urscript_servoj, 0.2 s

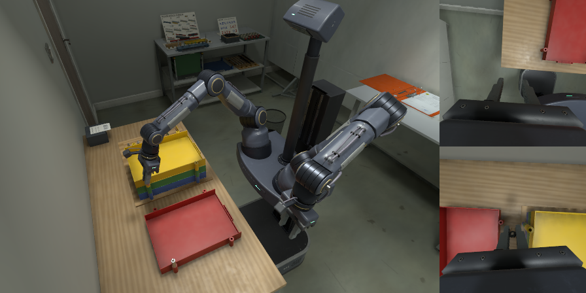R joints -22 49 -16 68 -11 51 8, 642 -105 189, 29 4 -96, 13 -99 0, 13. L joints -4 -15 -22 114 -24 68 -13, 300 381 281, 14 0 -99, -1 -100 0, 40. Torso joints 486. Base. Camera 680 663 977, -34 -68 -65, -90 44 0
servoj([-0.3913, 0.8546, -0.2845, 1.1898, -0.1834, 0.8961, 0.1385]) # right
rq_move(226) # right
servoj([-0.0716, -0.2634, -0.3787, 1.9880, -0.4124, 1.1794, -0.2209]) # left
rq_move(163) # left
set_torso([0.486])
set_base([0.000, 0.000, 0.0000])

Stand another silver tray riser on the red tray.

servoj([-0.4184, 0.9510, -0.2771, 1.1777, -0.1848, 0.8300, 0.1770]) # right
rq_move(255) # right
set_base([0.000, 0.000, 0.0002])
